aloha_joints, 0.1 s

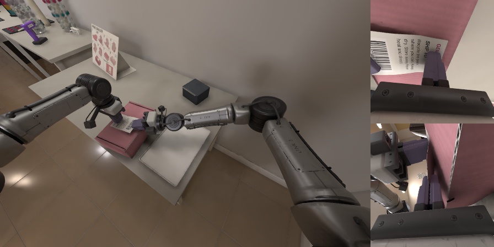R joints 82 29 -99 97 -48 -4 40, 586 55 100, 40 90 -16, -7 -14 -99, 0. L joints 101 19 -109 66 106 -81 -2, 651 126 97, 0 0 -100, 71 70 0, 0. Torso joints 174. Base. Head -22 55. Camera 227 -27 533, 54 -22 -82, -37 -93 0
[1.769, 0.331, -1.902, 1.154, 1.852, -1.406, -0.027, 0.00, 1.428, 0.507, -1.726, 1.696, -0.835, -0.072, 0.697, 0.00, 0.174, 0.000, 0.000, 0.000, -0.384, 0.953]

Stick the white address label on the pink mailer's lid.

[1.761, 0.332, -1.905, 1.157, 1.848, -1.398, -0.025, 0.00, 1.431, 0.511, -1.729, 1.702, -0.836, -0.075, 0.695, 0.11, 0.174, 0.000, 0.000, 0.000, -0.385, 0.953]
